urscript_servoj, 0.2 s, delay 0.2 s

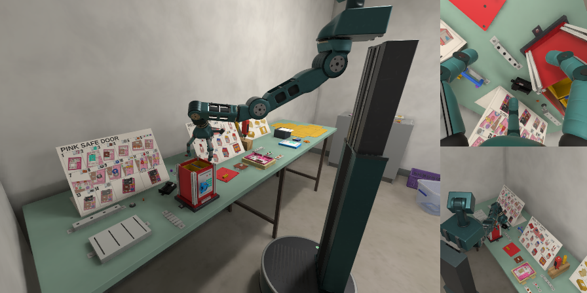R joints -25 53 43 -39 -111 -69, 593 160 175, 5 -1 -100, 8 100 -1, 109, tips 0 -66 152, 52 30 153, -54 31 153. Torso joints 757. Base. Camera 209 1000 559, 31 -88 -35, -94 -33 1
servoj([-0.4327, 0.9223, 0.7495, -0.6800, -1.9343, -1.2076])
rq_move(67)
set_thumb([0.000, -0.066, 0.152])
set_index([0.052, 0.030, 0.153])
set_middle([-0.054, 0.031, 0.153])
set_torso([0.757])
set_base([0.000, 0.000, 0.0000])

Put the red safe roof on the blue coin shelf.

servoj([-0.2812, 0.9374, 0.4981, -0.3517, -1.9405, -0.4952])
rq_move(118)
set_thumb([0.000, -0.054, 0.152])
set_index([0.037, 0.021, 0.149])
set_middle([-0.039, 0.022, 0.153])
set_base([0.000, 0.000, -0.0004])
